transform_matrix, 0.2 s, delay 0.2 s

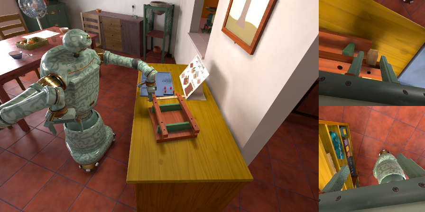R 387 -425 230, 0 0 -100, -86 -51 0, 110. L 610 109 120, 0 0 -100, -51 86 0, 38. Base. Camera 937 -795 851, -20 74 -64, 95 31 6
right matrix: 0.510 -0.860 0.002 0.387 -0.860 -0.510 0.001 -0.425 0.000 -0.002 -1.000 0.230; gripper: 0.110
left matrix: -0.858 -0.514 -0.002 0.610 -0.514 0.858 0.003 0.109 0.000 0.004 -1.000 0.120; gripper: 0.038
base: 0.000 0.000 0.000

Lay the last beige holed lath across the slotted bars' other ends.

right matrix: 0.510 -0.860 0.002 0.387 -0.860 -0.510 0.001 -0.425 0.001 -0.002 -1.000 0.230
left matrix: -0.857 -0.515 0.000 0.610 -0.515 0.857 0.005 0.109 -0.003 0.004 -1.000 0.140
